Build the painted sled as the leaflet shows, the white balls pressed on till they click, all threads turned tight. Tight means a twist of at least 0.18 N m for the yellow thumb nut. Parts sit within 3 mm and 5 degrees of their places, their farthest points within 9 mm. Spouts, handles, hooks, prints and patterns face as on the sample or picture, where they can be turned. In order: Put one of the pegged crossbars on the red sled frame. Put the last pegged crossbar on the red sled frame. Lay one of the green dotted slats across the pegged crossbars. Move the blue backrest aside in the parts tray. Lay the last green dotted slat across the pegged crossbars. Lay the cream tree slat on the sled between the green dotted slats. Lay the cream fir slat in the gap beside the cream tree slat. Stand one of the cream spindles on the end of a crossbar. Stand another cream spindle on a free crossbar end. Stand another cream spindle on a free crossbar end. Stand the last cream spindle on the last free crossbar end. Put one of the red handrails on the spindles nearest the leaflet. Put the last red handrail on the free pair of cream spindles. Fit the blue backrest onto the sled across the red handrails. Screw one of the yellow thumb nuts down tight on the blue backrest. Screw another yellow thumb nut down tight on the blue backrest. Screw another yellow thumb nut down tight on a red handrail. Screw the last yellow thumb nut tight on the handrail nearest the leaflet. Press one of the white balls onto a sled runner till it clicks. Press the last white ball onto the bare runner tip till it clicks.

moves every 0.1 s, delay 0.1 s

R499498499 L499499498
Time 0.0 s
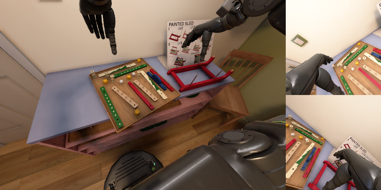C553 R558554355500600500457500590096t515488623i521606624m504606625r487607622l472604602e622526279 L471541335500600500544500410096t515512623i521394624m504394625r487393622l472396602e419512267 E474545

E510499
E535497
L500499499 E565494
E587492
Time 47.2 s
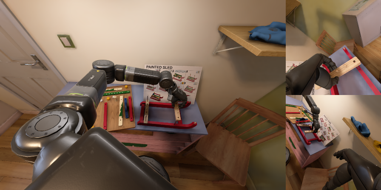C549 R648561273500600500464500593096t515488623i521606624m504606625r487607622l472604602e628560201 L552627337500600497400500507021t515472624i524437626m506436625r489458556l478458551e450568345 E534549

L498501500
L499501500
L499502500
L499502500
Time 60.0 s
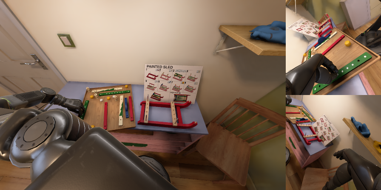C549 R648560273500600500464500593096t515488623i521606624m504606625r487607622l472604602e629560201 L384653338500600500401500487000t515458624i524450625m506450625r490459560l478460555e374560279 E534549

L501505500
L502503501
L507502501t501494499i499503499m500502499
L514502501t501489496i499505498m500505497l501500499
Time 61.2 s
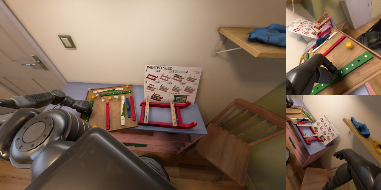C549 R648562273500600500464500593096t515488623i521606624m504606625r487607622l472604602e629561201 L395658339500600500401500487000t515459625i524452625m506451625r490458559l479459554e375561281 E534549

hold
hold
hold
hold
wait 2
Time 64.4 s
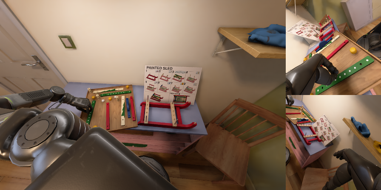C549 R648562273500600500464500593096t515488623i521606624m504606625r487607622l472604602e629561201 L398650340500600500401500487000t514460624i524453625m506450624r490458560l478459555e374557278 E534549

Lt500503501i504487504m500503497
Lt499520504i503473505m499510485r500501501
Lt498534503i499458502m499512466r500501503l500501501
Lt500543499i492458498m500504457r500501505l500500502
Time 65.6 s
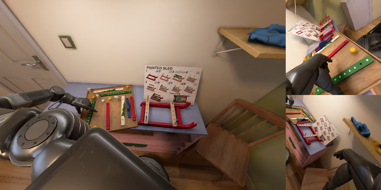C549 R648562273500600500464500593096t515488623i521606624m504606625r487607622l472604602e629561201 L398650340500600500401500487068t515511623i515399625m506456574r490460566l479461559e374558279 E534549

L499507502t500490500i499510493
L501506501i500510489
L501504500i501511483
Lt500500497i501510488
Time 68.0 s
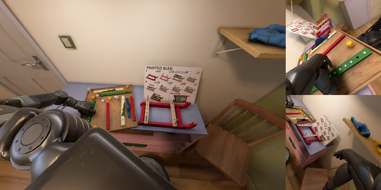C549 R648562273500600500464500593096t515488623i521606624m504606625r487607622l472604602e629561201 L397661340500600500401500489020t517478606i517429608m506456574r490460566l478461560e376563284 E534549

L501507500e502523487
hold
hold
hold
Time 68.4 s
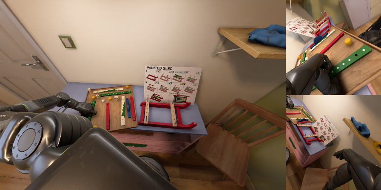C549 R648562273500600500464500593096t515488623i521606624m504606625r487607622l472604602e629561201 L397665340501600500401500489020t517478606i517429608m506456574r490460566l478461560e377571281 E534549

hold
L501500500t500498500i500502500
Lt500495500i500505500
hold
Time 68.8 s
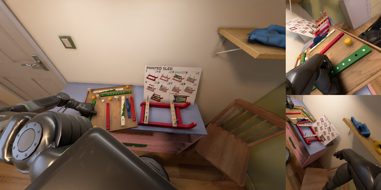C549 R648563273500600500464500593096t515488623i521606624m504606625r487607622l472604602e629561200 L397665340500600500401500489019t517477606i517430608m506456574r490460566l478461560e377570281 E534549

L500499500i500505500
Lt500498500i500505500
hold
Lt500501499i500501499r500500499l501500499
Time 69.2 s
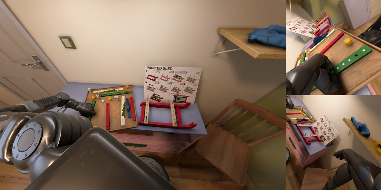C549 R648562273500600500464500593096t515488623i521606624m504606625r487607622l472604602e629561200 L397665340500600500401500489013t517473606i517435608m506456574r490460566l478461560e377570281 E534549

Lt500498499i500502498m500500498r500500498l501500498
Lt501495498i501504497m500500497r500500497l501500497
Lm500500497r500500497
Lt501495498i501507498m500500497r500500497l501500497
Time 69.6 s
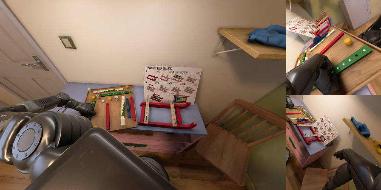C549 R648562273500600500464500593096t515488623i521606624m504606625r487607622l472604602e629561200 L397665340500600500401500489012t517472606i518436607m506456572r490460564l479461558e377570281 E534549

L501500501m500500497r500500497
Lm500500497r500500497l501500498
Lm500500497r500500497l500500498
hold
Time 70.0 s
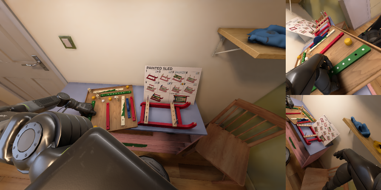C549 R648562273500600500464500593096t515488623i521606624m504606625r487607622l472604602e629561201 L397665340500600500401500489011t518472606i518436608m506456569r490460561l479461555e377571281 E534549

Lt499495498m500500497r500499497l500500498
L501498500
L501489500m500500497r500499498l500499498
L502477500
L509464499500504500500
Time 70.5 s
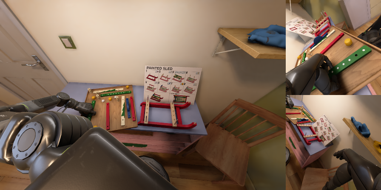C549 R648562273500600500464500593096t515488623i521606624m504606625r487607622l472604602e629561200 L397663340500600500401500489011t517472606i517436608m506456565r490459558l479461553e376570280 E534549

L519457498500509500500m500499498r500499499l500499499
L534457497500514500500
L548462496500518501500
L557471495499522501500r499499499l500499500
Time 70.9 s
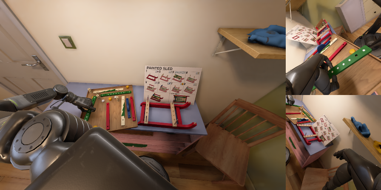C549 R648562273500600500464500593096t515488623i521606624m504606625r487607622l472604602e629561201 L404647340500600500400500501011t517472606i517436608m506455563r490459557l478459551e374562277 E534549

L562479494499523500500
L565486494499524499500e508497534
L566489494500525499500e513500542
L565490494500527500500
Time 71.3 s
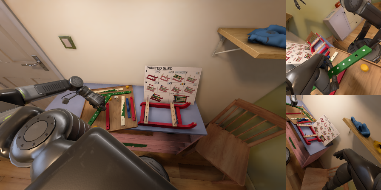C549 R648562273500600500464500593096t515488623i521606624m504606625r487607622l472604602e629561201 L429638337500600500406500533012t517472606i517436608m506455562r490458556l478458551e376557287 E534549

L565489494500527500500
L565490493499527500500
L565490493499527499500
L565490493500528499500
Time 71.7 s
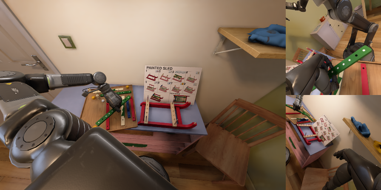C549 R648562273500600500464500593096t515488623i521606624m504606625r487607622l472604602e629561201 L456634334499600500425499566012t517472606i517436608m506455562r490458556l478458551e386555310 E534549

L565490493500528499500
L565490493500527499500e566490552
L565490493500526500500e573489545
L565490493500525500500e577493535
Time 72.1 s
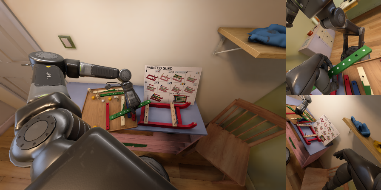C549 R648562273500600500464500593096t515488623i521606624m504606625r487607622l472604602e628561200 L483630331499600499457500590011t517472606i517436608m506455562r490458556l478458551e409551333 E534549

L564492493500524499500e578496527
L564498492500523499500
L562506492500521499500
L552520493500518500500
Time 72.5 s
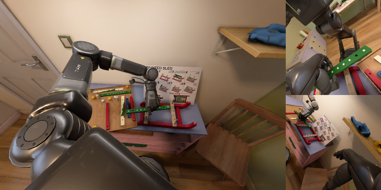C549 R648562273500600500464500593096t515488623i521606624m504606625r487607622l472604602e628561200 L510627329499600500491500600011t517472606i517436608m506455562r490458556l478458551e442549346 E534549

L538531495500515500500e557520497
L521535497501509499500e537520496
L507531499e518518497
L499522500e506513498
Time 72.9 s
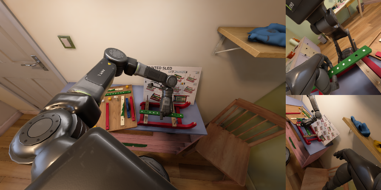C549 R647562273500600500464500593096t515488623i521606624m504606625r487607622l472604602e627561200 L527638327499600500512501599011t517472606i517436608m506455562r490458556l478458551e465557346 E534549

L498512500
L499506500
L499503500
L499501500
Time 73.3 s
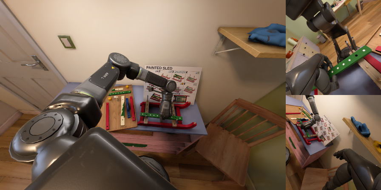C549 R648562273500600500464500593096t515488623i521606624m504606625r487607622l472604602e628561200 L527645327500600500512500599011t517472606i517436608m506455562r490458556l478458551e468561345 E534549

hold
hold
hold
hold
hold
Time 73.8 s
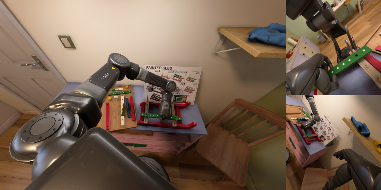C549 R648562273500600500464500593096t515488623i521606624m504606625r487607622l472604602e628561200 L527646327500600500512500599011t517472606i517436608m506455562r490458556l478458551e467561345 E534549

L497499499
hold
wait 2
L497499501500498501500
L497499501500497501500
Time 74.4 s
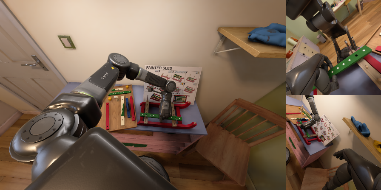C549 R648562273500600500464500593096t515488623i521606624m504606625r487607622l472604602e628561200 L527646327500600500512500599011t517472606i517436608m506455562r490458556l478458551e467561345 E534549

L497501501
L498502500500499500500
hold
L499501500
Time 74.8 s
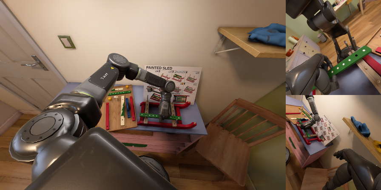C549 R648562273500600500464500593096t515488623i521606624m504606625r487607622l472604602e628561200 L526646327498600500509500600011t517472606i517436608m506455562r490458556l478458551e466562345 E534549

hold
hold
hold
L500499500
L501499500
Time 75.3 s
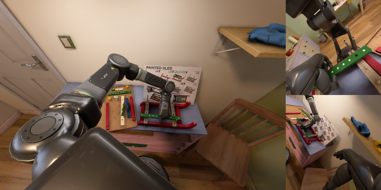C549 R648562273500600500464500593096t515488623i521606624m504606625r487607622l472604602e628561200 L526647327498600500509500600011t517472606i517436608m506455562r490458556l478458551e466562345 E534549

L501500500
hold
L499501499
L498501499
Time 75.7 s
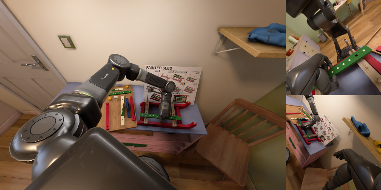C549 R648562273500600500464500593096t515488623i521606624m504606625r487607622l472604602e628561200 L527647328498600500509500600011t517472606i517436608m506455562r490458556l478458551e467562345 E534549

L498502500
L499503500
L499507500
L499510499
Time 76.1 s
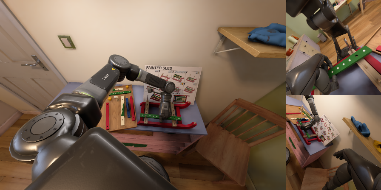C549 R648562273500600500464500593096t515488623i521606624m504606625r487607622l472604602e628561200 L527648328498600500509500600011t517472606i517436608m506455562r490458556l478458551e467563345 E534549

L499508499
hold
hold
hold
